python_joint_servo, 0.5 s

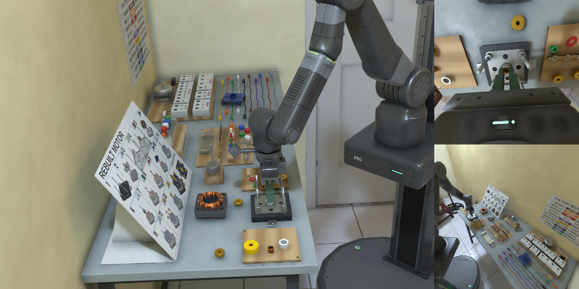R joints 9 47 94 0 39 38, 513 -135 46, 0 0 -100, -72 -69 0, 10. Torso joints 492. Base. Camera 1355 616 826, -58 -66 -47, -71 70 -9
arm.servo_j([0.151, 0.821, 1.643, 0.000, 0.678, 0.660])
arm.gripper.move(0.010)
torso.move(0.492)
base.move(0.000, 0.000, 0.000)

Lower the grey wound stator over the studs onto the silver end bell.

arm.servo_j([0.151, 0.813, 1.643, 0.000, 0.686, 0.660])
arm.gripper.move(0.021)
